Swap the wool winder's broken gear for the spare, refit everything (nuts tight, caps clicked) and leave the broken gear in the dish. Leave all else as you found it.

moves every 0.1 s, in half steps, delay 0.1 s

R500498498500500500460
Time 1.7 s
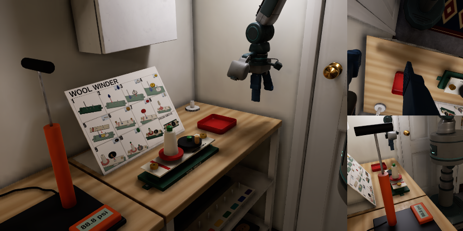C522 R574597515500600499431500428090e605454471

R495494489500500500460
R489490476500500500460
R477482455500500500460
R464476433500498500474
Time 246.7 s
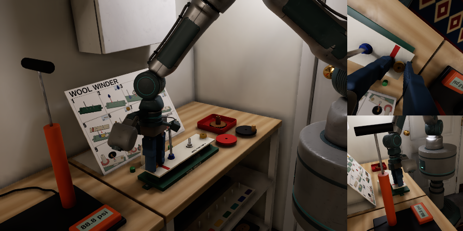C522 R477618432496599489467488406034e548487436

R520498502500376498500
R519498506500376498500
R517498510500376498500
R515498512500376500500
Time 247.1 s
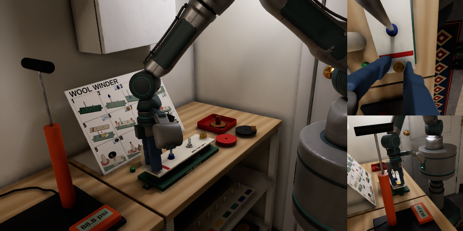C522 R480618432506599489552488415034e546489436

R510498513502376500500
R506496517502376500500
R504496519502376500500
R502496518502378500500
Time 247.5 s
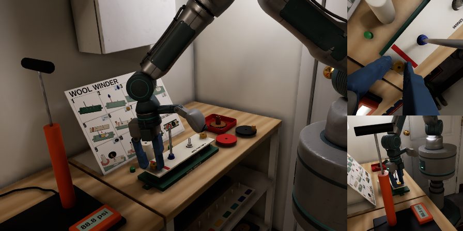C522 R482618435512599498598488487034e545490435

R498496516502378500500
R492496513502376500500
R489498511502376500500
R489498507502386502500
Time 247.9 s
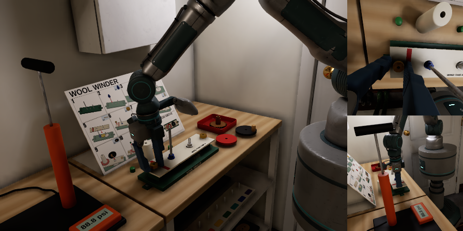C522 R481618439509599507572488568034e545489433

R491496505502410502500
R496496502502438502500
R498496498502470500500
R500498496500490500475
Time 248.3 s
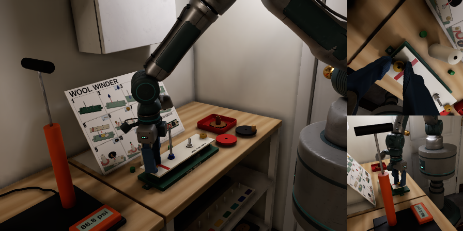C522 R479618440502599511515488598034e547488433

hold
R502498498500502502500
hold
hold
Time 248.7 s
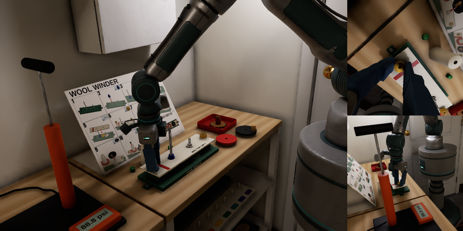C522 R478618439502599512511488599025e547488432

hold
R504498498500510500500
R506498499500532500500
R508498497498562500500
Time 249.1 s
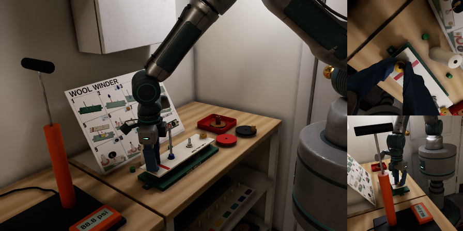C522 R478618439502599512513488598024e547488432

R511498495498592500500
R513498492498614500500
R511498489498622500500
R510498487498624500500
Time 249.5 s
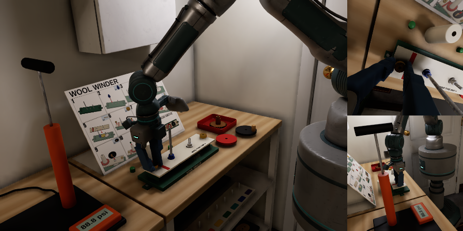C522 R480618438508599509566488574024e545489433

R506498487498624500500
R504498486498624500500
R500498486498624502500
R497498488498624502500
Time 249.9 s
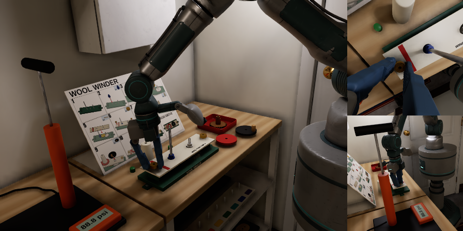C522 R481618436512599500599488496024e545490434

R493498489498624500500
R491498491498624500500
R491498493500624502500
R488498497500624502500
